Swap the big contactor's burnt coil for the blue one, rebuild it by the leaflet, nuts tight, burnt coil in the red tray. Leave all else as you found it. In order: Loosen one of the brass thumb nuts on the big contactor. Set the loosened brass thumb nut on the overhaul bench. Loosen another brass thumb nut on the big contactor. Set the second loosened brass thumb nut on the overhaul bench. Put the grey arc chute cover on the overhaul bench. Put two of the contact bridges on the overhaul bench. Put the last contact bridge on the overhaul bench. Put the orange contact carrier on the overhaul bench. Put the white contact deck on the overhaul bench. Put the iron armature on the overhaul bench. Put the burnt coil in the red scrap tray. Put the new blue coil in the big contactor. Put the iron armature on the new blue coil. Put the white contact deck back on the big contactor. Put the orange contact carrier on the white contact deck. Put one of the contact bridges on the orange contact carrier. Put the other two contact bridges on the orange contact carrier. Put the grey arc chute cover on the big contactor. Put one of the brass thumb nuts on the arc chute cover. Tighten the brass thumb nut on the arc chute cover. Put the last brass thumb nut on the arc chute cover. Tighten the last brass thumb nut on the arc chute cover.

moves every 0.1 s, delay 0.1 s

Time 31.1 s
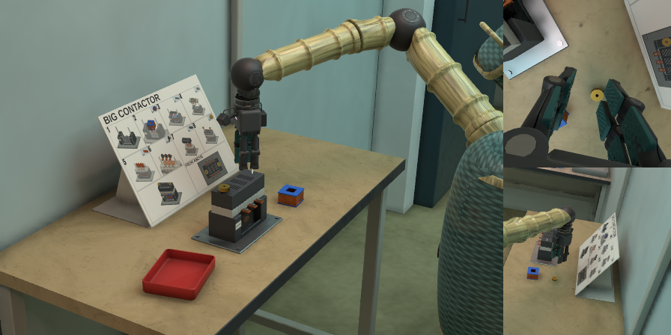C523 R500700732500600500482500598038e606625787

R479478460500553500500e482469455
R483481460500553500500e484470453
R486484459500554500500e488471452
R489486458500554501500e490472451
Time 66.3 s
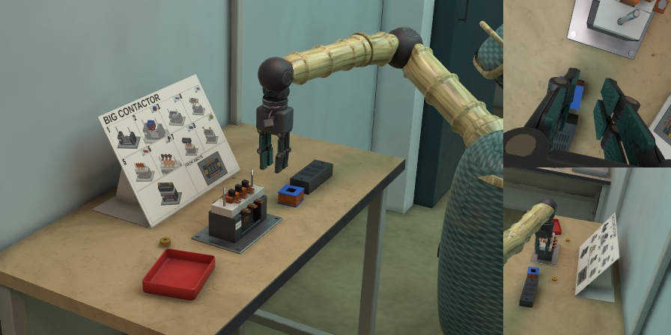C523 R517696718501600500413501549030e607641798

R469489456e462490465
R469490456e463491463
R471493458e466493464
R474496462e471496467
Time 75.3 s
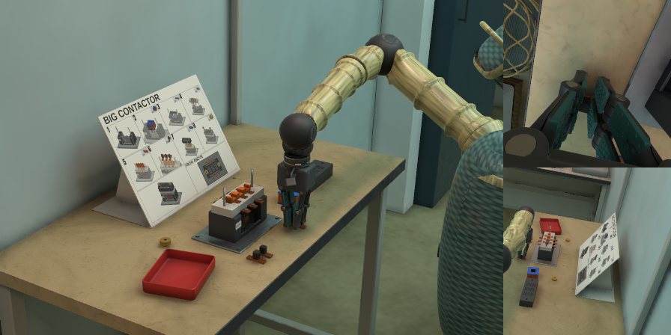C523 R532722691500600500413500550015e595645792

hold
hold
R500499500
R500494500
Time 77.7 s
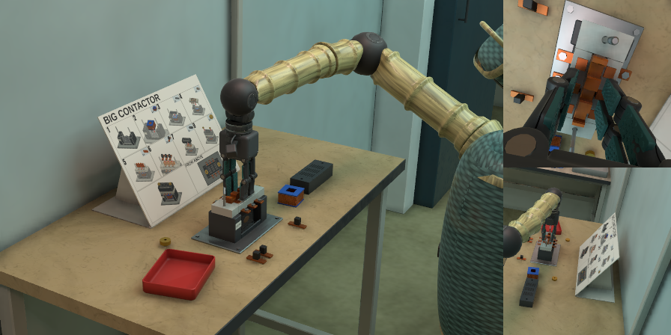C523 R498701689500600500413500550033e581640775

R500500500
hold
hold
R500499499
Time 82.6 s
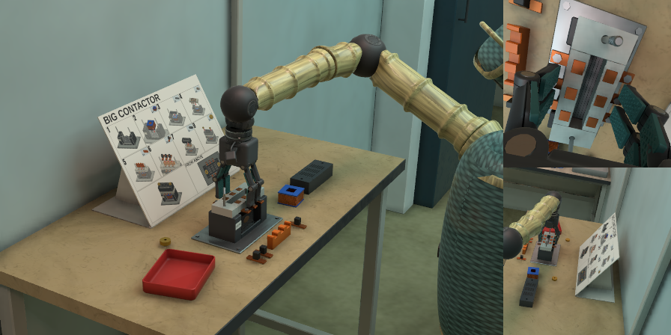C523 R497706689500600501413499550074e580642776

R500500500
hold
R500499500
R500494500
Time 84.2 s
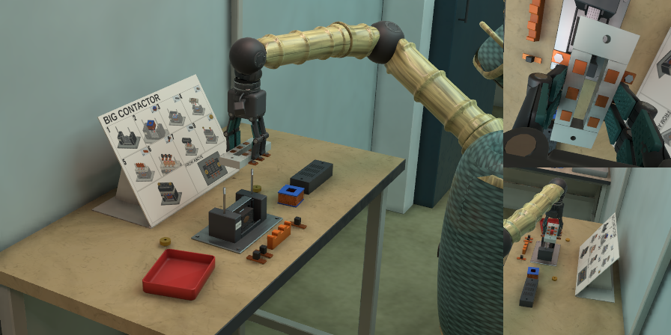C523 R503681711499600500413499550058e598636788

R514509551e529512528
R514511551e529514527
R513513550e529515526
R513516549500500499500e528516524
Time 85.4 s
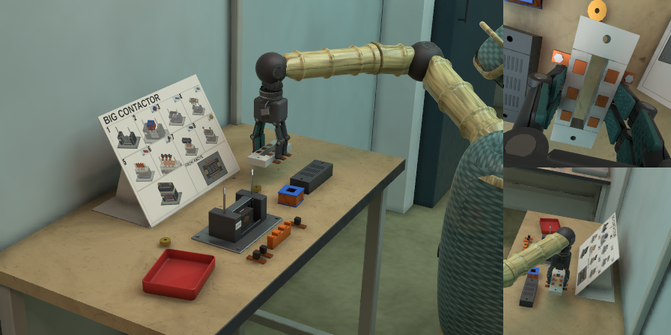C523 R518712769500600499413501550058e629659816

R502525502
R500517500
R500512499
R500506499
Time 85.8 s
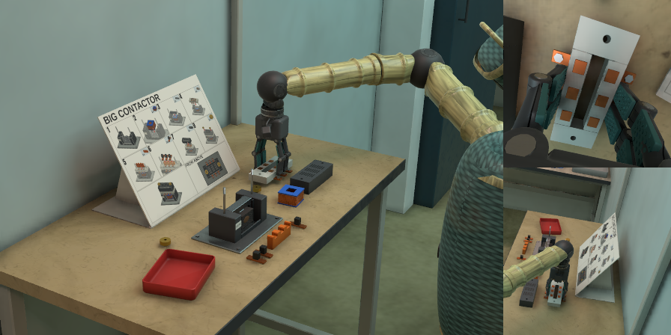C523 R518723771500600500413500550058e629662817

hold
hold
hold
R500501499500500500516
hold
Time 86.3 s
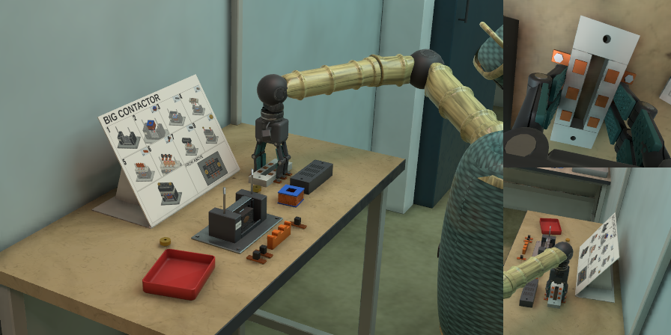C523 R518724771500600500413500550058e629662817

hold
hold
R500499500
R500494500
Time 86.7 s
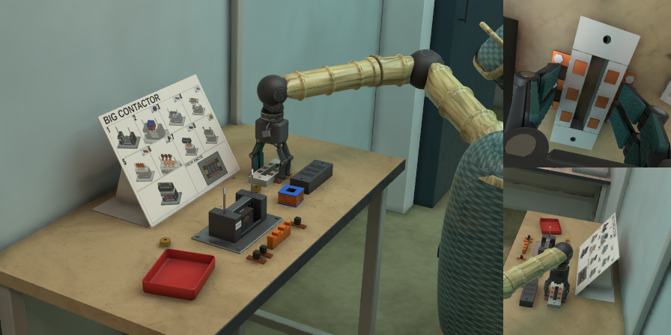C523 R518724771500600500413500550074e629662817

R500488499e500499500
R501484493
R502482486
R504482474
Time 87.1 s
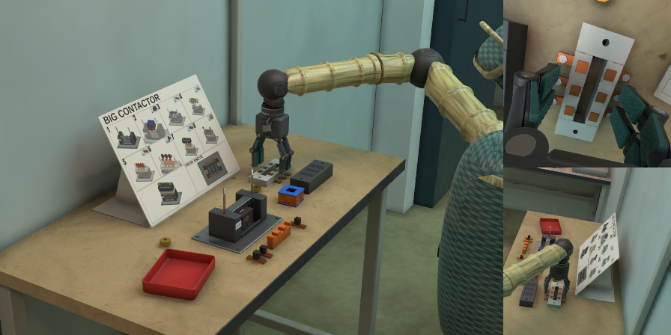C523 R519719769500600500413500550074e629661816

R505483462e490489493
R503485454e485489491
R501486450499500500464e480487488
R499486449e477486486
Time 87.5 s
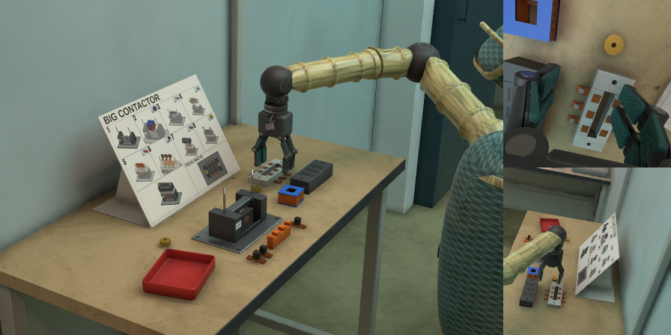C523 R520712752500600500413500550074e625656813

R497488449e474485483
R493489450e470486480
R490490450e468487478
R486490451e467487476
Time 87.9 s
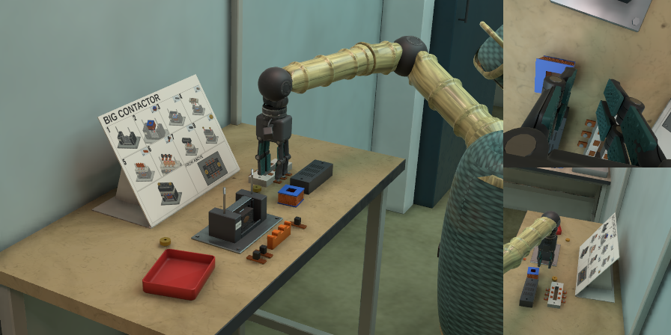C523 R518706728500600500413500550038e611648804

R484491451500500500500e465488473
R481492452e463490471
R478493453e463491469
R475495455e465492468
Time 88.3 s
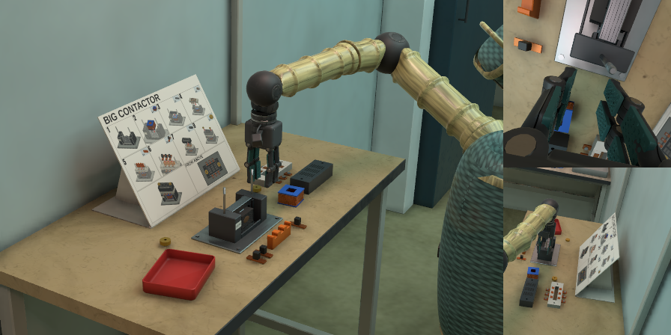C523 R510703707500600500413500550038e595643791

R474498457e465495467
R475500463e469498470
R479504471e476501476
R487512483
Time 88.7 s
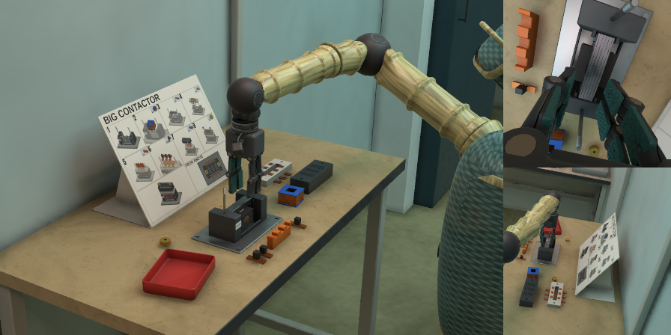C523 R500702692501600500413500550038e584642780

R494519494
R499519499
R500514500
R500507500
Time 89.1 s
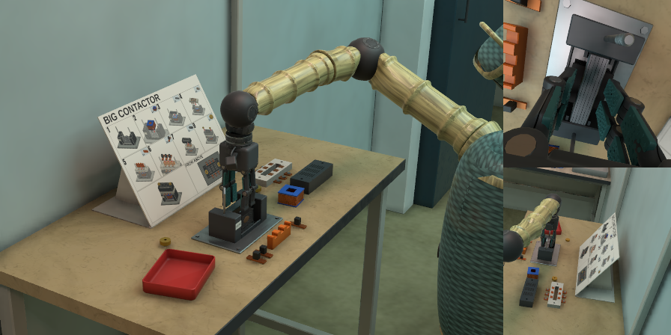C523 R498710689500600500413500550038e580645777

hold
hold
hold
R500500500500500500472
hold
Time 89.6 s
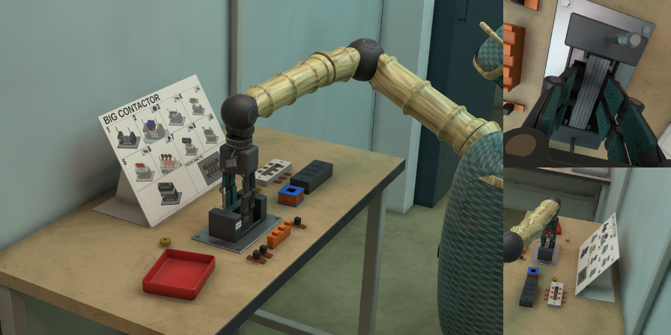C523 R498711689500600500413500550038e580645777

hold
hold
R500498499
R500493499e500501501
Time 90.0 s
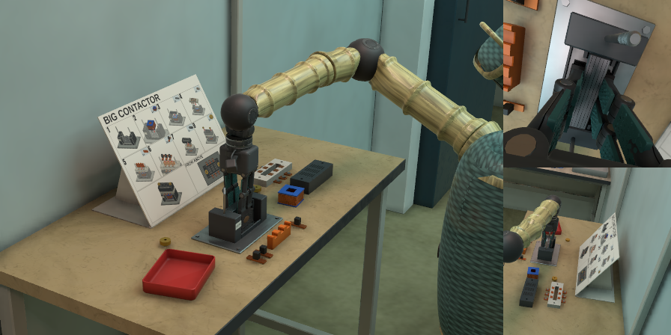C523 R498711689500600500413500550022e580645777

R501488499
R503484498
R508482494
R518485485e504490498
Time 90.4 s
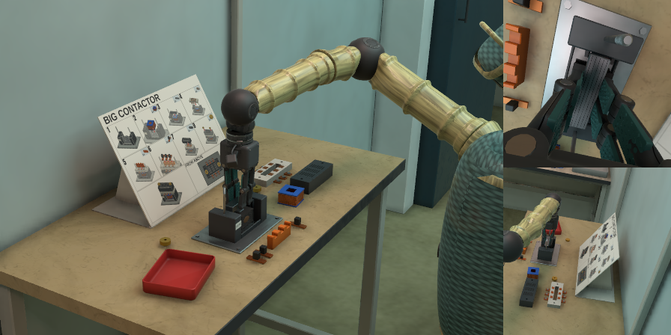C523 R498707689500600500413500550022e580644777

R528490476e503491497
R533495467e500490493
R533497461e497488488
R527501456e490489481
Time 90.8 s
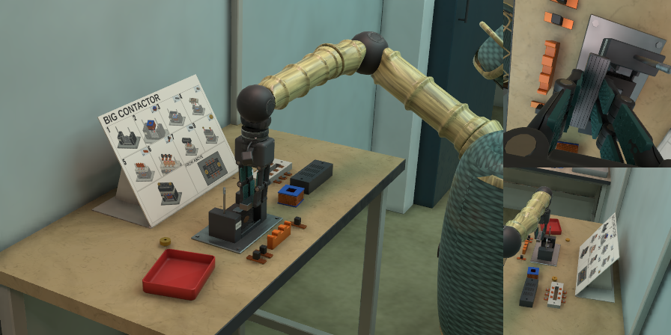C523 R510702677499600500413500550022e581638773

R520504452e484492474
R508507450e478495467
R497508449e474499462
R485510452e472503459
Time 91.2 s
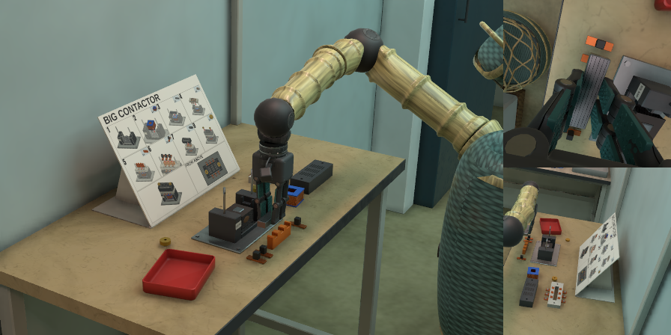C523 R517704659500600500413500550022e575635764

R476513456e472507458
R470516460e473511459
R467518465e475514462
R470520473e479515469
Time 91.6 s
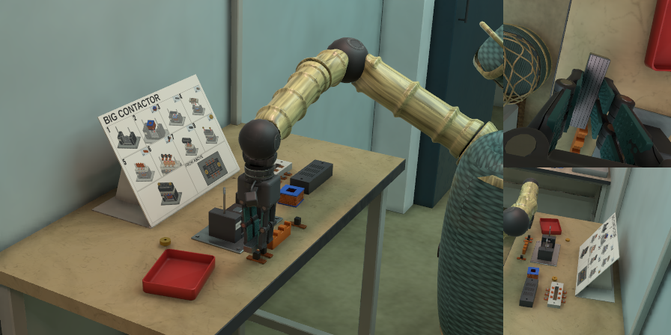C523 R507711638501600500413501550022e560640742

R477522481e484515477
R487522491e490513488
R494520498e494511497
R499516500
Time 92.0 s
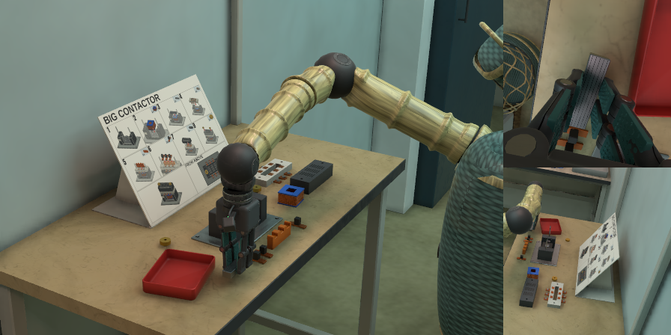C523 R498719631501600500413500550022e556644735

R500513500
R500506500
hold
hold
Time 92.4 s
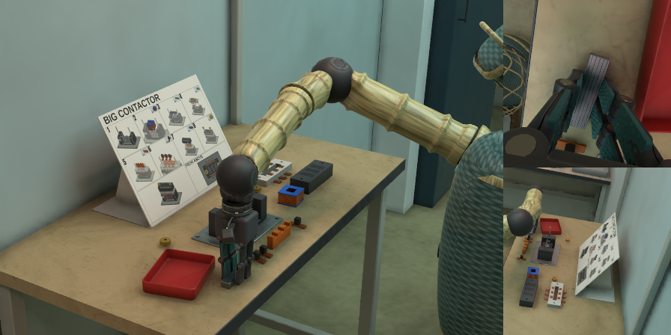C523 R498725631500600500413500550022e555646735

hold
R500500500500500500516
hold
hold
hold
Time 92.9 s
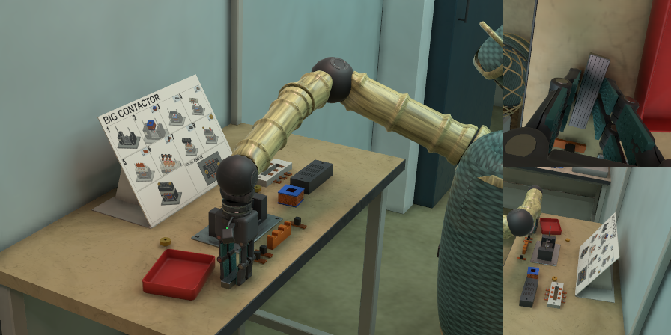C523 R498725631500600500413500550038e555647735

R500497500
R500491500
R499483502
R496476506e505492503
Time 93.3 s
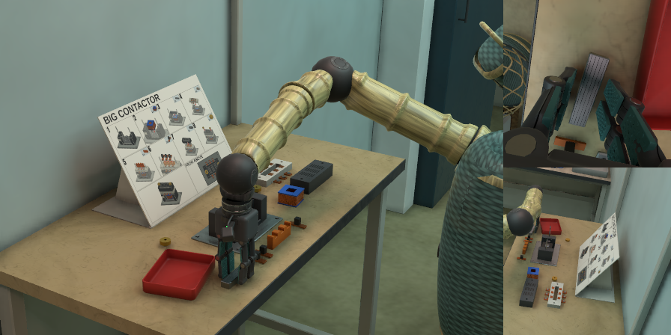C523 R498722631500600500413500550038e556644735

R491473515e506493509
R485473528e508494515
R481474538500500500531e510494520
R483478543e511497523
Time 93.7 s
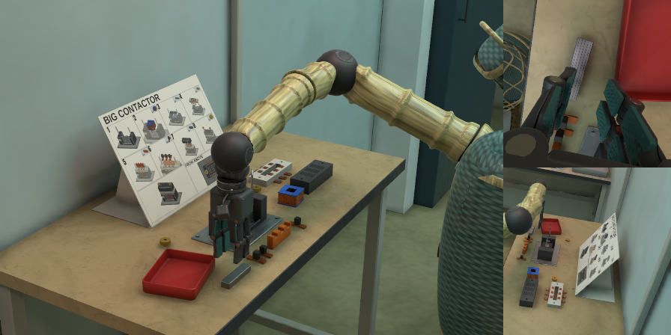C523 R493711640500600500413500550038e559642742

R487482546e514497527
R492485549e516498530
R498488550e518498533
R505492550e521498535
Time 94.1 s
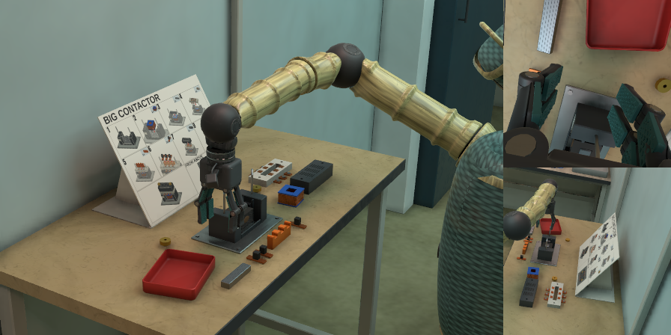C523 R488704657500600500413500550069e564641751

R511496550e524499537
R517501548e525503538
R518507542e523505535
R516514532e518507528
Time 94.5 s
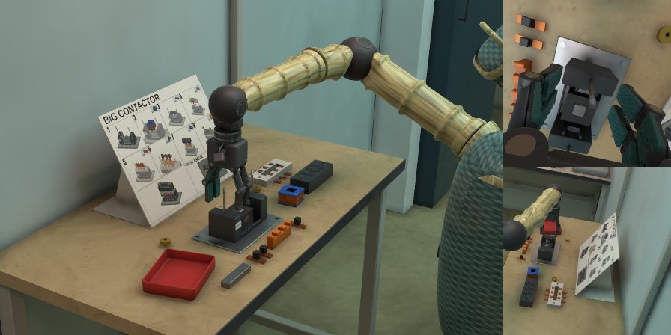C523 R493703681500600500413500550069e577642772

R511519519e510509518
R506524508e502511509
R502524502
R500519500
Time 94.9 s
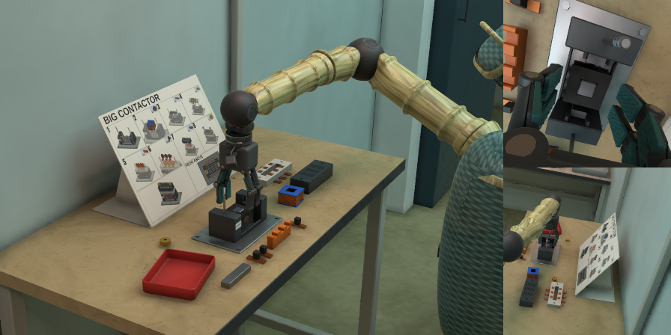C523 R497711689500600500413500550069e579646777

R500511500
hold
R500501499
hold
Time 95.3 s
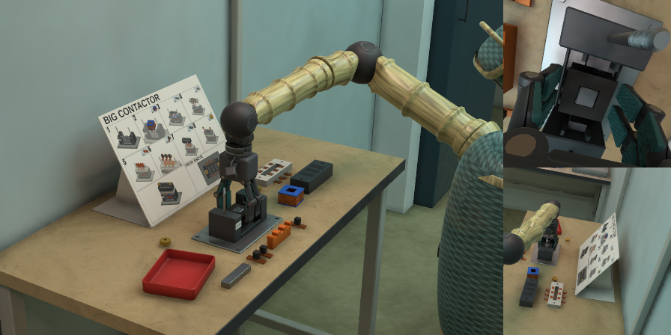C523 R497716689500600500413500550069e579647777

hold
R500499500500500500472
hold
hold
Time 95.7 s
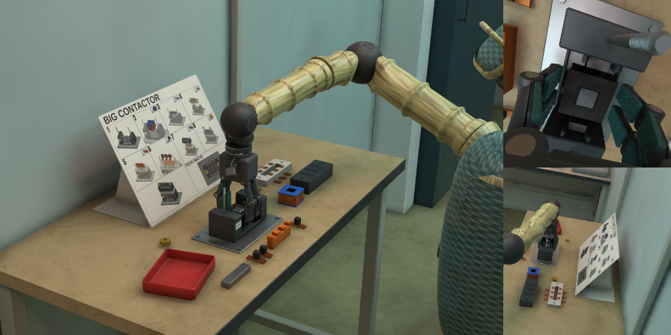C523 R497716689500600500413500550068e579647777

hold
hold
hold
R500497500
R500491500
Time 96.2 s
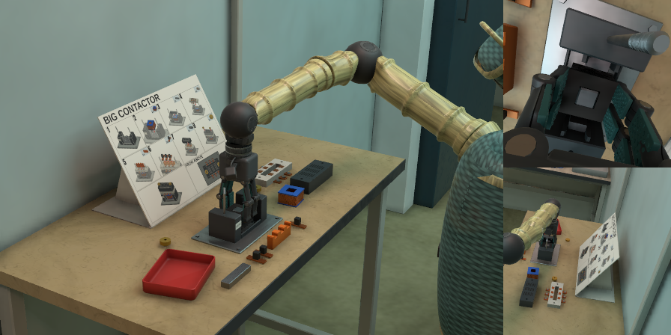C523 R497716689500600500413500550053e579647777

R500482500e502494499
R500472500e503491498
R500466500e504487496
R500462499e505484495
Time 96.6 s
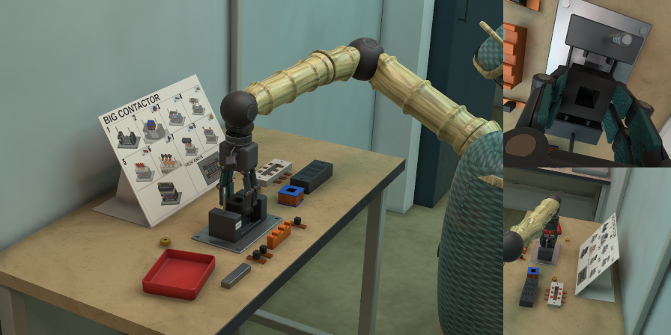C523 R497705689500600500413500550053e580643776

R500458497500501500500e504482492
R498453494500503500500e503479488
R494452488500506500500e500477482
R491455482501511500500e495476475
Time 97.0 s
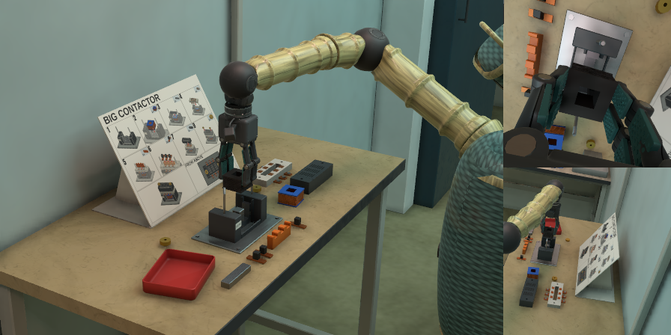C523 R496686687500600499416501554053e581634771

R487464473501516500500e490478468
R483474465500521500500e486480462
R480488459500525500500e483485458
R478500456500527501500e481489456
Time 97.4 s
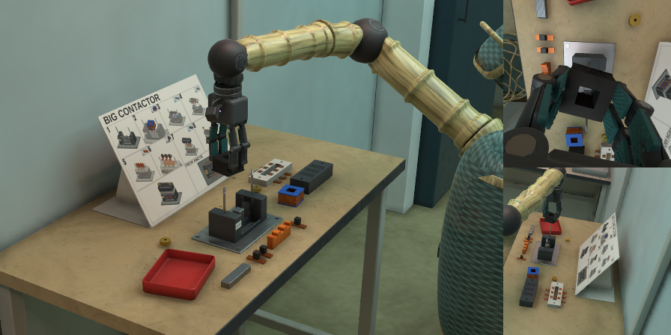C523 R490675675501600500432501573053e578627760

R478511455500527501500e479495456
R478517456500527501500e479499457
R479522458500526500500e480502459
R480525460500525501500e481505460
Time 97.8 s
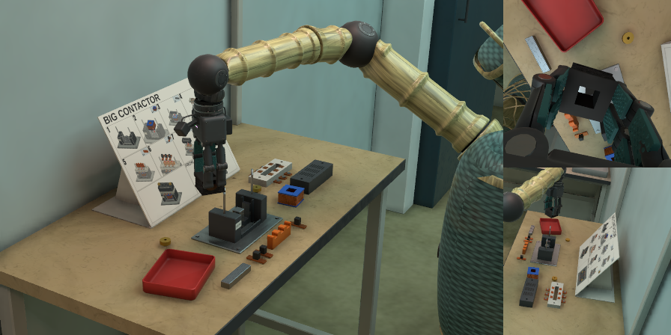C523 R481680656501600500467500594053e569625741

R480528462500525501500e482508462
R481531463500524501500e483510462
R482533465500522501500e484512464
R484534467500520501500e484515466
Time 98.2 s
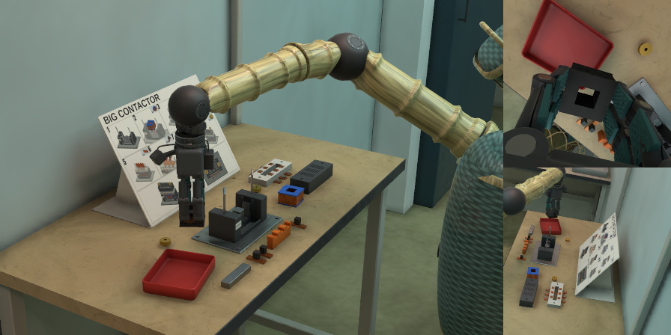C523 R472694637501600500506499600053e559629719

R487532473500516501500
R492528483500511501500
R496522491499506501500
R498517498
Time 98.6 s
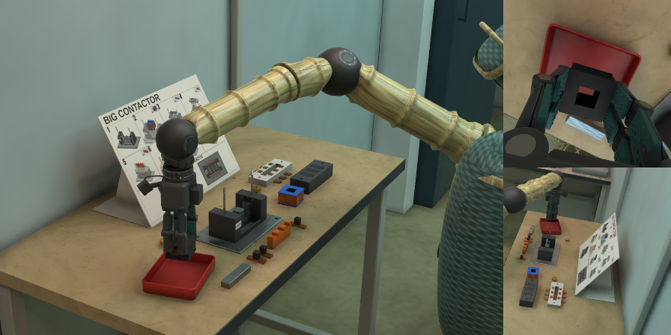C523 R468707629500600500524500597053e555634710

R500511500
R501504500500500500500
hold
R500498500
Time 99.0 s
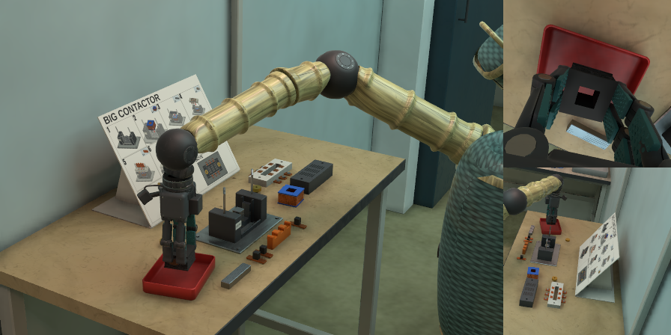C523 R468710629500600500525500597053e554635710

hold
R500502500
R499507501500501500500e497506502
R499513501e496508502
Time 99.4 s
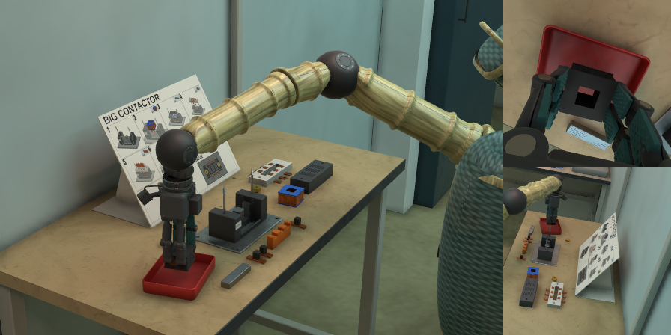C523 R467711629500600500525500597053e554635710

R499518500e496509501
R500518500e496508501
R501514500
R501509500
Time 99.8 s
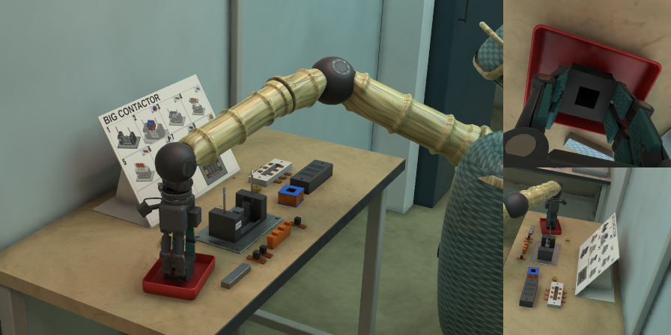C523 R467718629500600500525500597053e553639711

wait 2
R500501500
hold
R500502500500500500516
hold
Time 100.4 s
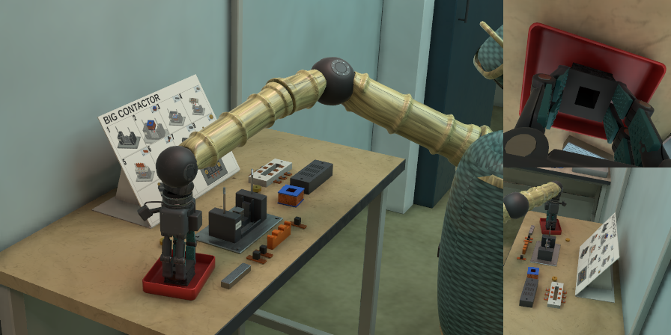C523 R467719629500600500525500597053e552640711

hold
R500500500
R500495500
R500489500
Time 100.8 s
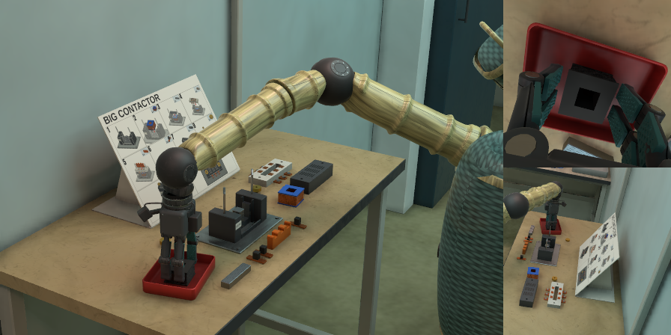C523 R467720629500600500525500597069e552640711

R504484501500499500500
R510480504500498500500e506489508
R520479510500494500500e510485519
R532482517500489500500e516481532
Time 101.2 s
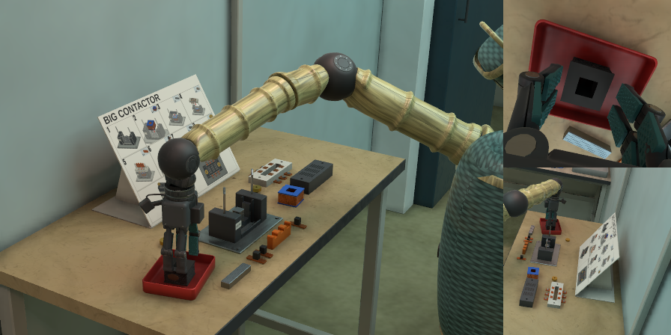C523 R470713630500600500523500597069e555635715

R542484523500486500500e520480541
R546487527500484499500e523482545
R547490530500483499500e523486546
R546492533500483499500e524490548
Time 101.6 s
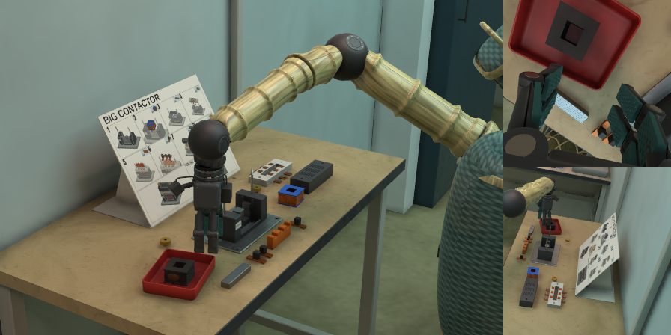C523 R488707640499600500501500600069e565626734

R544493536500482499500e525493548
R541494539500481499500e526497548
R539496540501481498500e527500547
R537497543501482498500e528504547
